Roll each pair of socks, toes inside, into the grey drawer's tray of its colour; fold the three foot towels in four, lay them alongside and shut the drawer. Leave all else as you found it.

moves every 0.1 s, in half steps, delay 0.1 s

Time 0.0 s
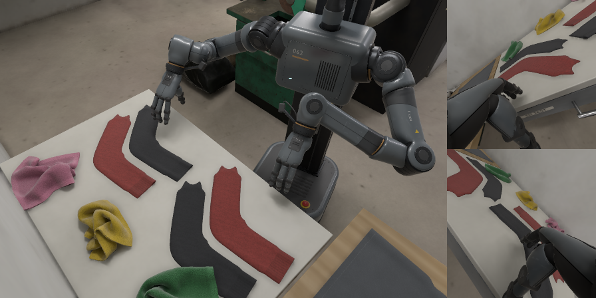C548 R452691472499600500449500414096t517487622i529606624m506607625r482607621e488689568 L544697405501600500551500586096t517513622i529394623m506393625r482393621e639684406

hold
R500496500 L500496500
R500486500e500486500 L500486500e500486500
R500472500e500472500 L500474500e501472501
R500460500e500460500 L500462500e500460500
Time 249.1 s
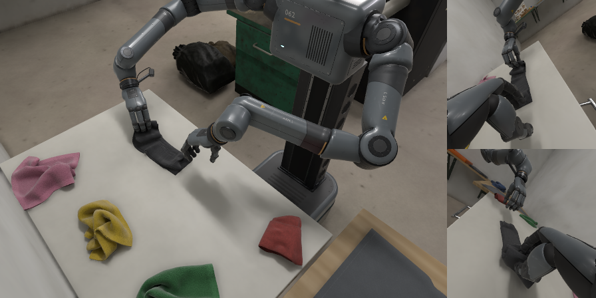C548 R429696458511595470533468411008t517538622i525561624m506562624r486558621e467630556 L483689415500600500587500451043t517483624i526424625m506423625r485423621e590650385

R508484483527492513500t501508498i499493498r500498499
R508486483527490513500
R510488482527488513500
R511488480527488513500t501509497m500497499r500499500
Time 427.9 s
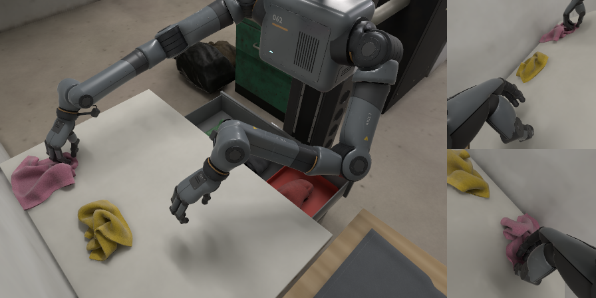C548 R370702427499600499447498415009t518538621i525562623m506565623r486563621e455639497 L477683367500600500590500544050t517486623i527420625m506420624r484420621e582668391

Rt502517493i499489496m500493498r500497500
Rt502517492i499488496
Rt502517492m500493498r500498500
Rt503518492i499486496m500492498r500498500
Rt503518492r500498500
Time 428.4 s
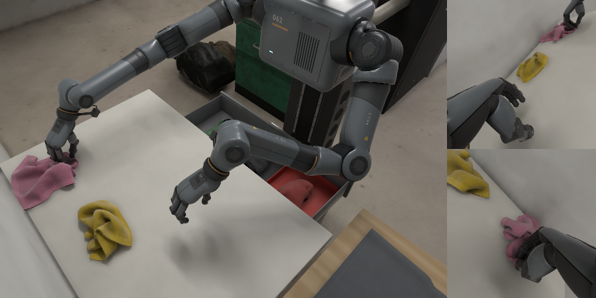C548 R370702427499600499447498415000t518543620i525559623m506561623r486559621e455639497 L477683367500600500590500544050t517486623i527420625m506420624r484420621e582668391

Ri499486495m500492498r500498500
Rt503520491i499485494m500491497r500497500
Ri499484494
Rt503520490r500498500
Rt503521490m500490497r500498500
Ri499483493m500490496
hold
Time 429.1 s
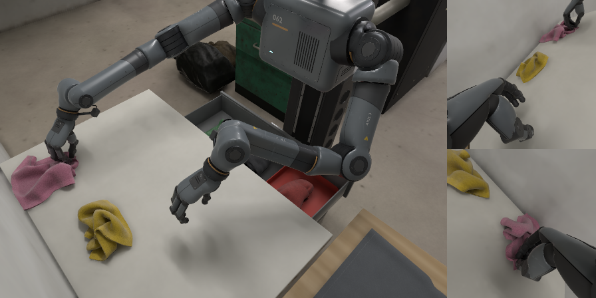C548 R370702427499600499447498415000t517544621i525559624m506560625r487555621e455639497 L478683367500600500590500544050t517486623i527420625m506420624r484420621e582668391

Rt503522489m500490496r500498500
Ri499482493
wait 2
Rt503523489
Rm500490496
R500500500m500489495
R501496501i498482492r500499500
R503490503t504523488
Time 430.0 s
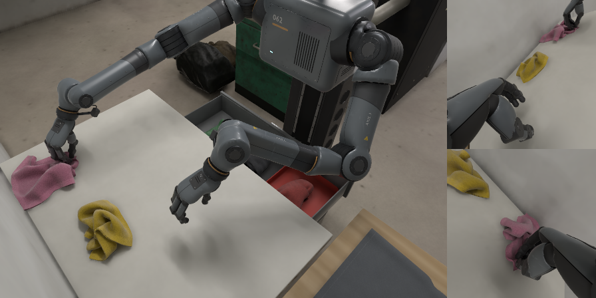C548 R370701427499600499447498415000t517544621i525558625m506559625r487553621e455639497 L478683367500600500590500544050t517486623i527420625m506420624r484420621e582668391

R503480503499500501500i499482492m500489495
R503472503i499487495
R506470503497500500500
R507464504496500502500i499487494r500499500
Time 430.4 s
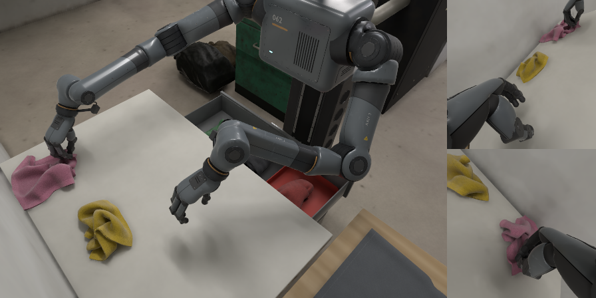C548 R371698427499600498447498415000t516548620i524553623m506559625r487552621e454640502 L477683367500600500590500544050t517486623i527420625m506420624r484420621e582668391

R510456504494498503500i499486493m500488495
R511446505490498505500
R516438507488498507500e495496561
R517432505485496508500
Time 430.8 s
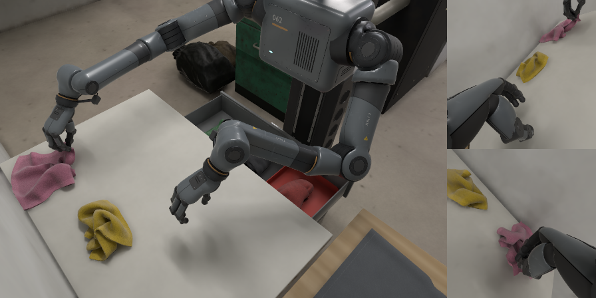C548 R372688428496600494447493415000t516548620i524553623m506559625r487551621e453640511 L477683367500600500590500544050t517486623i527420625m506420624r484420621e582668391

R517432505485496508500
R516440504485496508500
R513450504486496506500
R509466503490498505500
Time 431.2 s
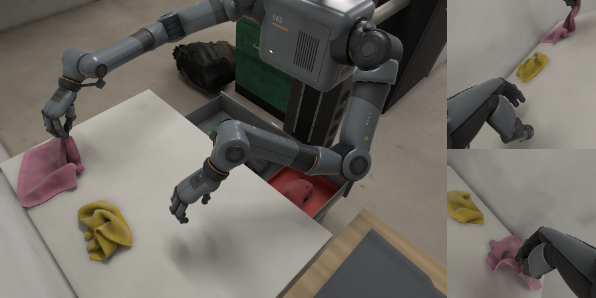C548 R376674429489598483451480415000t516548620i524553623m506559625r487551621e453639523 L477683367500600500590500544050t517486623i527420625m506420624r484420621e582668391

R504484501t505520490
hold
hold
Rr500499500
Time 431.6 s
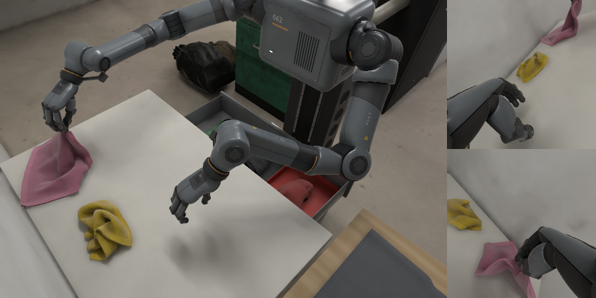C548 R377669429487597478452475416000t516548620i524553623m506559626r487551621e454639526 L477683367500600500590500544050t517486623i527420625m506420624r484420621e582668391

Rt505520489
hold
R504490501499500501500 L503498500503500500500
R510470501494498503500 L503496500506498503500
R520446502490496505500 L503492500510496507500
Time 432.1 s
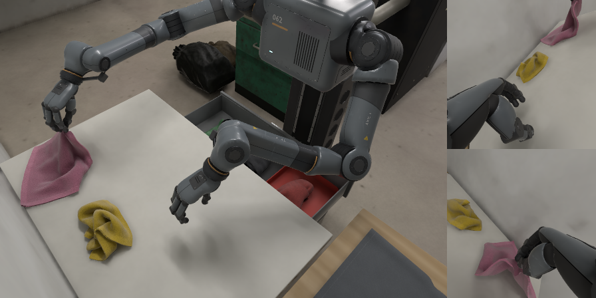C548 R377669429487597478452475416000t515548620i524553623m506559626r487550621e454639526 L478683367500600500590500544050t517486623i527420625m506420624r484420621e582668391

R528426502486496506500 L504488501514492508500
R535416500483494509500 L507486501516490509500
R537414499483494509500 L507486501517490511500
R539420496485494508500 L508486500522490512500
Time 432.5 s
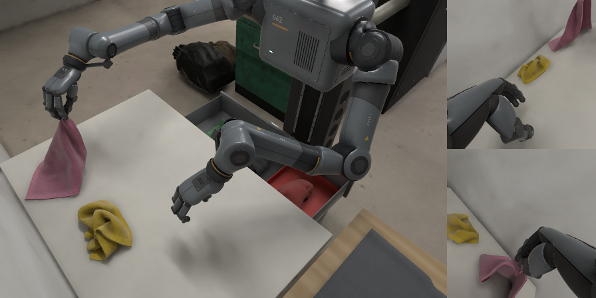C548 R383654429483593469456464417000t515548620i524553623m506559626r487550621e455638533 L478681367494599510588500548050t517486623i527420625m506420624r484420621e583669392

R539428490486494506500 L508484500523488513500
R541442486489494503500 L510484501523486513500
R540452480492494503500 L510484501523486516500
R544462476493494502500 L510482501523486519500
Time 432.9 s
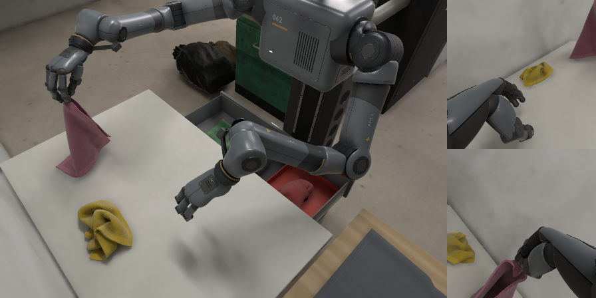C548 R391638427480589458462454420000t515548620i524553623m506559626r487550621e455636538 L480678368483595525583500556050t517486623i527420625m506420624r484420621e585672395

R551464471493494502500 L513482501525486518500
R557466468493494502500e499498499 L511482502523486519500
R561466467494494503500 L511484502522486520500
R564468467494494503500 L510484504522486520500
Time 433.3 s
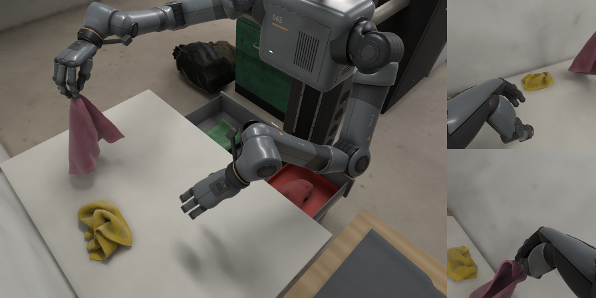C548 R402630421480586453466449421000t515549620i524553623m506559626r487550621e455636538 L481673369467586539576500565050t517486623i527420625m506420624r484420621e588676401

R564470464493494502500 L510484504520486519500
R564474464496494502500 L510486504519488518500
R563476465497494500500 L509488503519488518500
R558478467496494502500 L509490503516490518500
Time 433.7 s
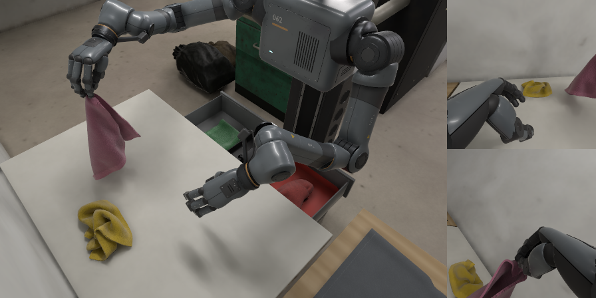C548 R416624413481584449470446422000t515549620i524553623m506559626r487550621e455638534 L483670370451573547569500572050t517486623i527420625m506420624r484420621e590679408

R553482470 L506488503513490515500e518508516
R547488473497496500500 L506490503510492512500e524504503
R537490478 L506494503509494511500e523502502
R526496484 L504496501506496508500
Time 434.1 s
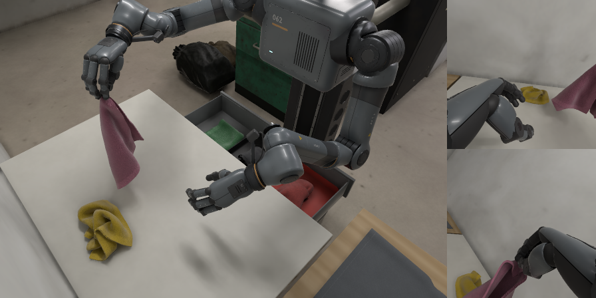C548 R427620407482583447473444422000t515549620i524553623m506559626r487550621e454639529 L484667371439562550564500577050t517486623i527420625m506420624r484420621e594681412

R512498493500498500500 L501498501
hold
hold
hold
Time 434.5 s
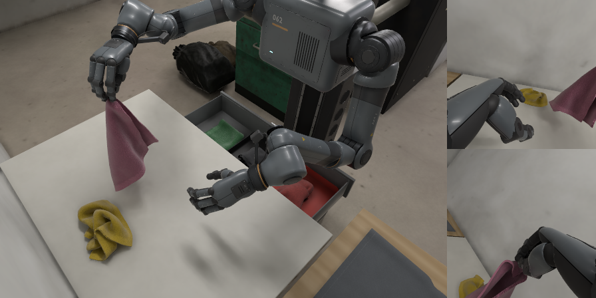C548 R431620404482583446474444422000t515549620i524553623m506559626r487550621e454640527 L484666371436558551562500578050t517486623i527420625m506420624r484420621e595682413

hold
hold
hold
hold
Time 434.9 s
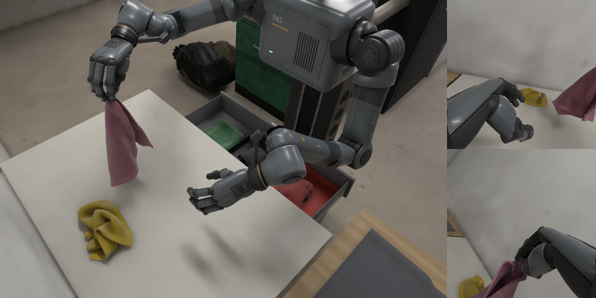C548 R431620404482583446474444422000t515549620i524553623m506559626r487550621e454640527 L484666371436558551562500578050t517486623i527420625m506420624r484420621e595682413

hold
hold
hold
hold
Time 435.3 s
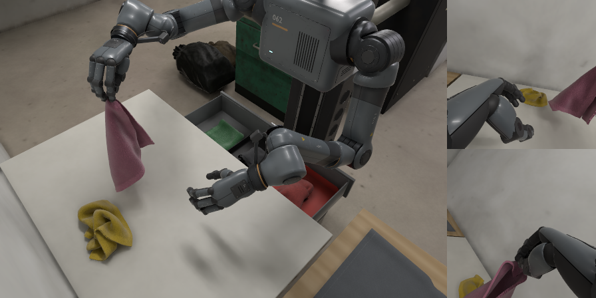C548 R431620404482583446474444422000t515549620i524553623m506559626r487550621e454640527 L484666371436558551562500578050t517486623i527420625m506420624r484420621e595682413

hold
hold
hold
hold
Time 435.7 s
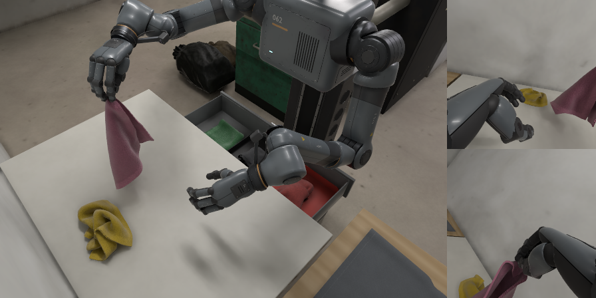C548 R431620404482583446474444422000t515549620i524553623m506559626r487550621e454640527 L484666371436558551562500578050t517486623i527420625m506420624r484420621e595682413

hold
hold
hold
hold
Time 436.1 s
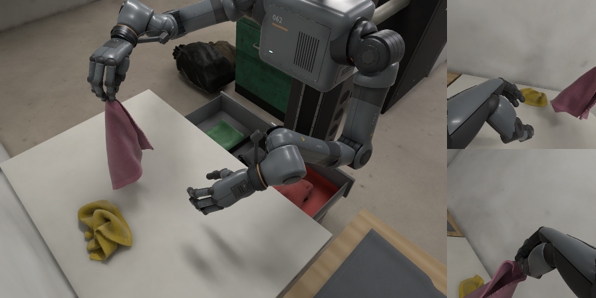C548 R431620404482583446474444422000t515549620i524553623m506559626r487550621e454640527 L484666371436558551562500578050t517486623i527420625m506420624r484420621e595682413

hold
hold
hold
hold
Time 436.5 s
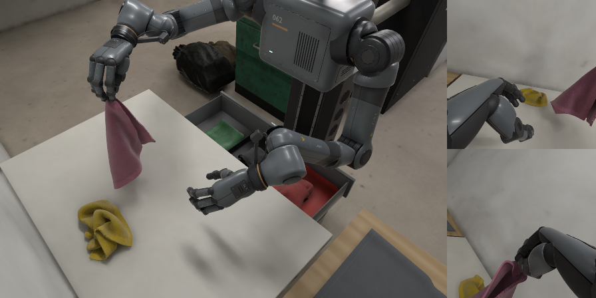C548 R431620404482583446474444422000t515549620i524553623m506559626r487550621e454640527 L484666371436558551562500578050t517486623i527420625m506420624r484420621e595682413

hold
hold
hold
hold
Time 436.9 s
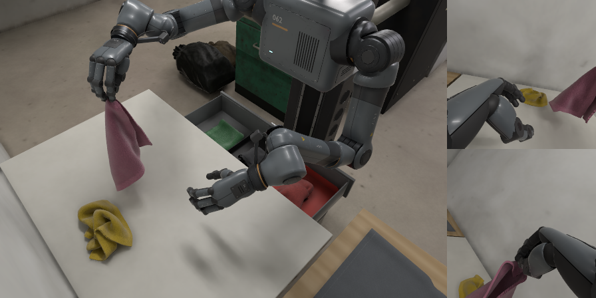C548 R431620404482583446474444422000t515549620i524553623m506559626r487550621e454640527 L484666371436558551562500578050t517486623i527420625m506420624r484420621e595682413

hold
hold
hold
hold
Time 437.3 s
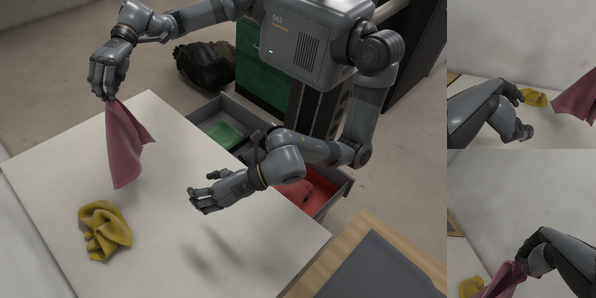C548 R431620404482583446474444422000t515549620i524553623m506559626r487550621e454640527 L484666371436558551562500578050t517486623i527420625m506420624r484420621e595682413

hold
hold
hold
hold
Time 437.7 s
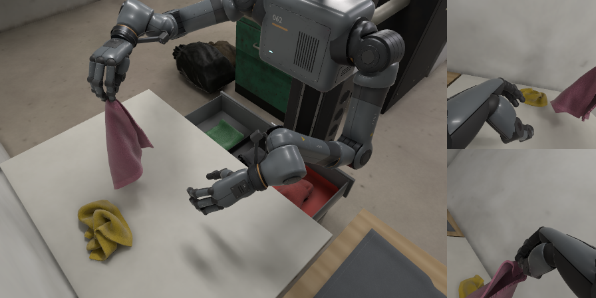C548 R431620404482583446474444422000t515549620i524553623m506559626r487550621e454640527 L484666371436558551562500578050t517486623i527420625m506420624r484420621e595682413

hold
hold
hold
hold
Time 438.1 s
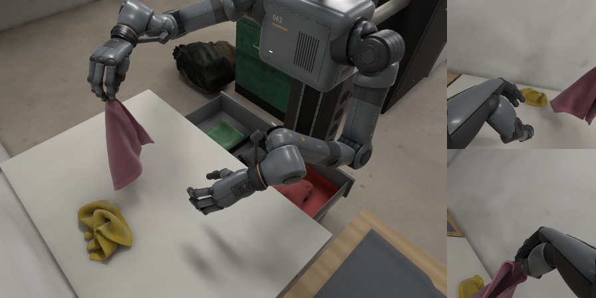C548 R431620404482583446474444422000t515549620i524553623m506559626r487550621e454640527 L484666371436558551562500578050t517486623i527420625m506420624r484420621e595682413

hold
hold
hold
hold
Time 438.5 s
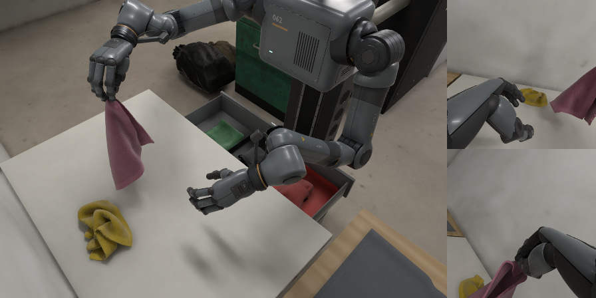C548 R431620404482583446474444422000t515549620i524553623m506559626r487550621e454640527 L484666371436558551562500578050t517486623i527420625m506420624r484420621e595682413

hold
hold
hold
hold
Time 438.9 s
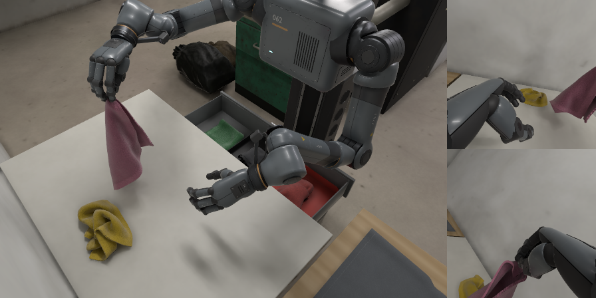C548 R431620404482583446474444422000t515549620i524553623m506559626r487550621e454640527 L484666371436558551562500578050t517486623i527420625m506420624r484420621e595682413

hold
hold
hold
hold
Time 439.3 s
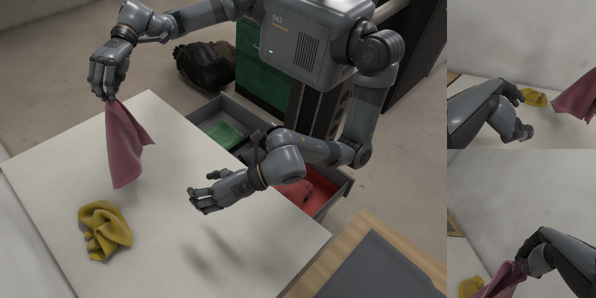C548 R431620404482583446474444422000t515549620i524553623m506559626r487550621e454640527 L484666371436558551562500578050t517486623i527420625m506420624r484420621e595682413

hold
hold
hold
hold
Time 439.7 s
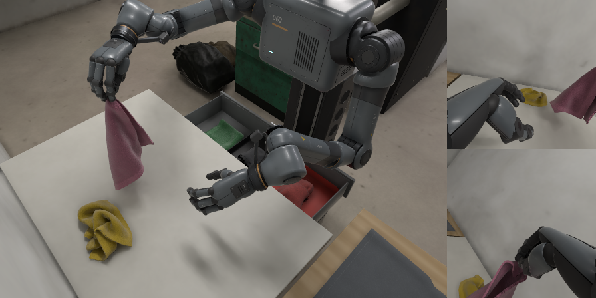C548 R431620404482583446474444422000t515549620i524553623m506559626r487550621e454640527 L484666371436558551562500578050t517486623i527420625m506420624r484420621e595682413

hold
hold
R501500499504502498500
R500500497511504497500
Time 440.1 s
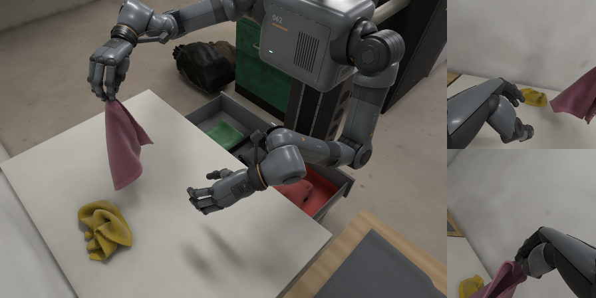C548 R431620404482583446474444422000t515549620i524553623m506559626r487550621e454640527 L484666371436558551562500578050t517486623i527420625m506420624r484420621e595682413

R498500496517506494500
R500500494521508492500
R498500493525510491500
R498500493527510489500
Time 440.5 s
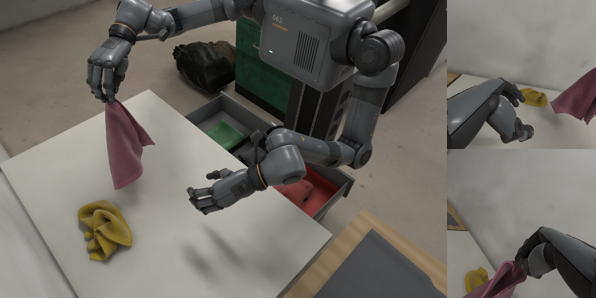C548 R431620404484589457468454417000t515549620i524553623m506559626r487550621e452635523 L484666371436558551562500578050t517486623i527420625m506420624r484420621e595682413

R497500492528510488500
R497502492529510489500
R497502492531510488500
R497502492529510486500
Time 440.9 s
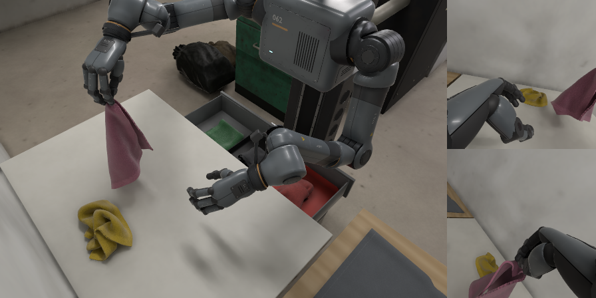C548 R430621403490597477459475412000t515549620i524553623m506559626r487550621e449627513 L484666371436558551562500578050t517486623i527420625m506420624r484420621e595682413

R497502492528510485500
R496502493526510486500
R497500494524510489500
R497502494521508489500
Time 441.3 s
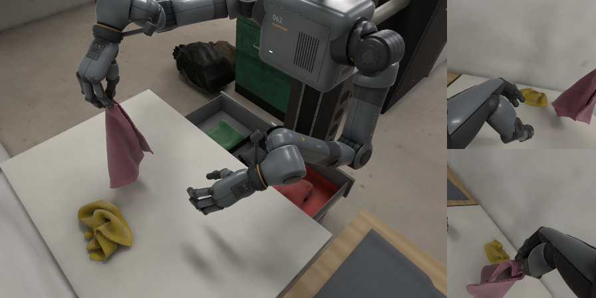C548 R430622402500600499451499413000t515549619i524553623m506559626r487550621e449620502 L484666371436558551562500578050t517486623i527420625m506420624r484420621e595682413

R497502494517506491500
R497502497512506493500
hold
R500498500
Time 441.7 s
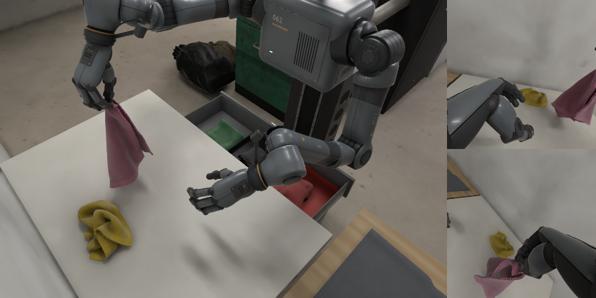C548 R430622401508599512447514416000t515549619i524553623m506559626r487550621e450615495 L484666371436558551562500578050t517486623i527420625m506420624r484420621e595682413

hold
hold
hold
hold
L489498512503500503500
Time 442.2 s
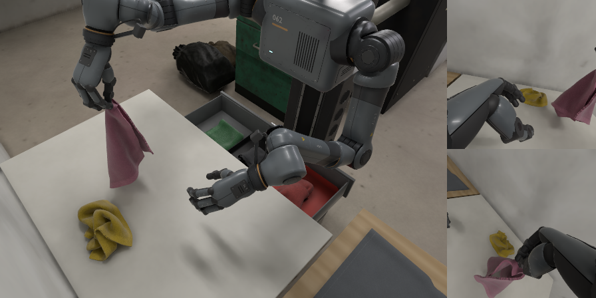C548 R430622401508599512447515417000t515549619i524553623m506559626r487550621e450615494 L484666371436558551562500578050t517486623i527420625m506420624r484420621e595682413

L478496523506500508500m500501500r500501500e495502509
L467496532507498510500e504500501
L460496540509498511500t500499500i500501500e503500500
L456496544512500514500e500500500
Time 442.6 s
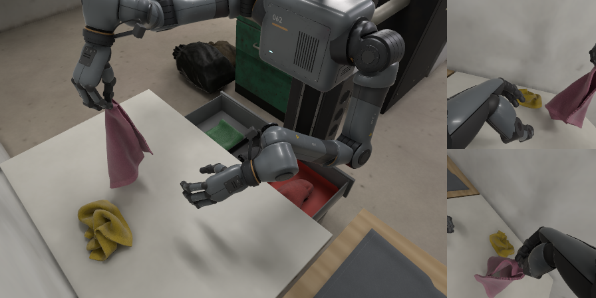C548 R430622401508599512447515417000t515549619i524553623m506559626r487550621e450615494 L479665376433552552562500579050t517486623i527420625m506420624r484420621e595682414

L452496548512500514500i500500501r500501500e495502506
L449496551510498515500t500495500i500502500m500501500e493502504
L448496553510498515500t500499500m500502500r500502500e486502509
L451498550510498512500t501494500i500504500r500501500e485500505
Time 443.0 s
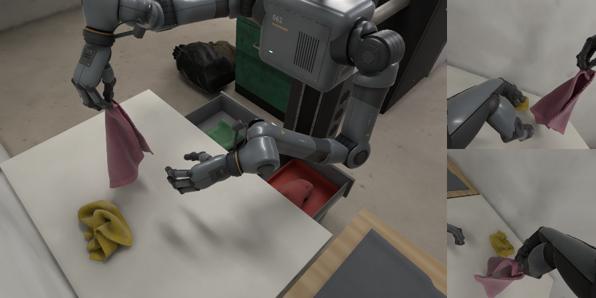C548 R430622401508599512447515417000t515549619i524553623m506559626r487550621e450615494 L468664387428540556561500579046t517484623i526421625m506421624r485421621e594682414

L453496547509500511500t500501500i500501500r500501500e486496495
L457498540506500508500t500501500e485496489
L463500534503500506500t500502500m500501500r500501500e483496492
L467502529e483494492
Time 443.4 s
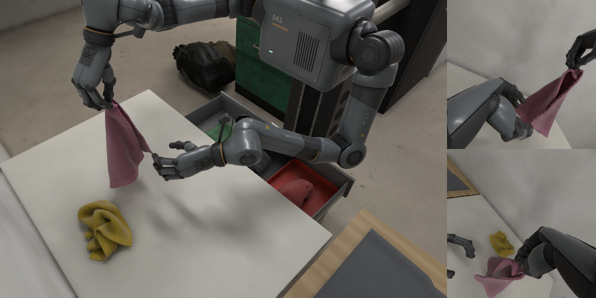C548 R430622401508599512447515417000t515549619i524553623m506559626r487550621e450615494 L458663396425532558561500579044t517483623i526423625m506422624r485422621e590682413

L468502525m500499500r500501500e483492486
L471506522t500499500i500501500m500501500r500501500e484494485
L472508521t500499500m500500501r500501500e483494489
L472510521t500495500i500503500m500502500r500501500e482496499
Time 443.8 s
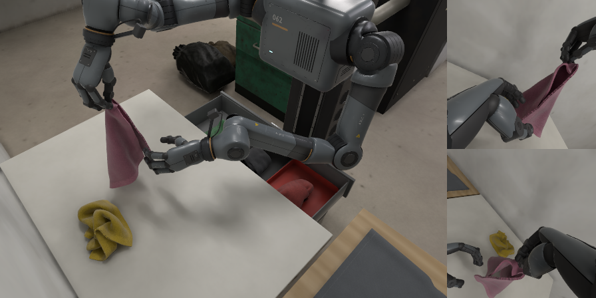C548 R430622401508599512447515417000t515549619i524553623m506559626r487550621e450615494 L451665402425532558561500579044t517483623i526423625m506423624r485423621e586680411

L475512521t500499500i500501500r500501500e483496501
L478512518e487498499
L482512513e489496498
L486510512e491496497
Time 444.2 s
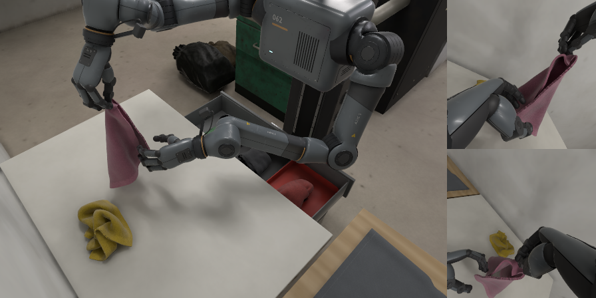C548 R430622401508599512447514417000t515549619i524553623m506559626r487550621e450615494 L446667406425532558561500579041t517482624i526425625m506424625r485424621e583679410

L490508507e494498495
Le497498497
hold
hold
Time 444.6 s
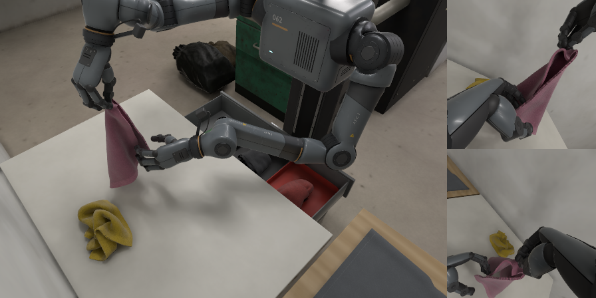C548 R430622401508599512447515417000t515549619i524553623m506559626r487550621e450615494 L444668407425532558561500579041t517482623i526425625m506424624r485424621e581679409

L500500500
hold
Lt500497500i500503500m500503500r500503500
Lt500494500m500502500r501506500
Lt500501500i500501500m500501500r500503500
Lt500496500i500503500m500501500r500503500
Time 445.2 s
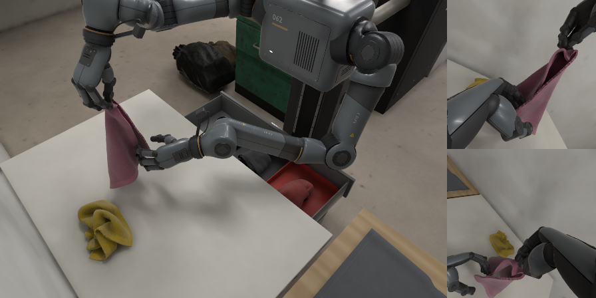C548 R430622401508599512447515417000t515549619i524553623m506559626r487550621e450615495 L444668407425532558561500579037t517480624i526427625m506426624r485426621e581678410

Lt501488497i499508498m500504499r500505500
Lt500497500i500503500m500503500r500503500
Lt500499500i500501500m500501500r500503500
Lt501491498i500506499m500503499r500503500
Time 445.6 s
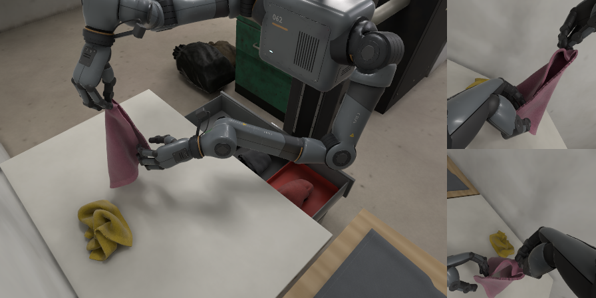C548 R430622401508599512447515417000t515549619i524553623m506559626r487550621e450615495 L444668407425532558561500579025t517472622i525432624m506429624r486432621e581678410

Lt500501500i500501500m500503500r500499500
Lt500493499i500504500m500503500r500503500
Lt499506502i500497501m500499501r500501500
Lt499500501i500502500m500504500r500503500
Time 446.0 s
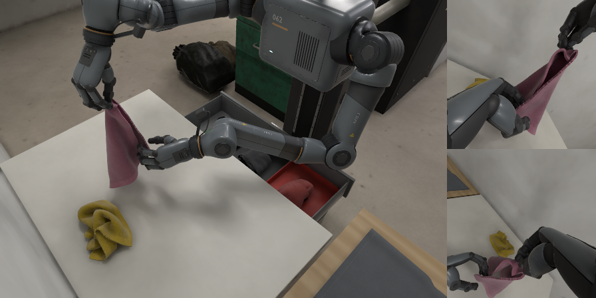C548 R430622401508599512447515417000t515549619i524553623m506559626r487550621e450615495 L444668407425532558561500579021t517471622i525434624m506432624r486432621e581678410

Li500502500r500502500
hold
Lt501491498i500504499m500501500r500504500
Lt500501500i500499500r500501500
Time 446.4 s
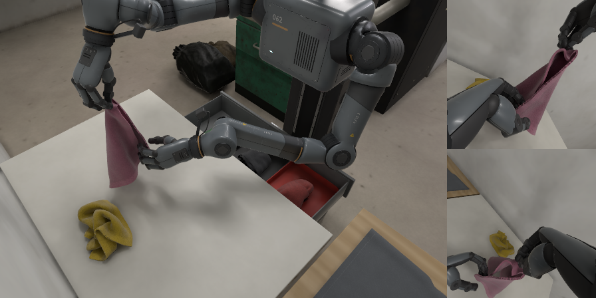C548 R430622401508599512447515417000t515549619i524553623m506559626r487550621e450615495 L444668407425532558561500579019t516471623i525436624m506435624r486436621e581678410

Lt500497501i500503501m500504501r500503500
Li500502501r500503500
Lt500497500i500504500m500505500
Lt501493498i500504499r501506500
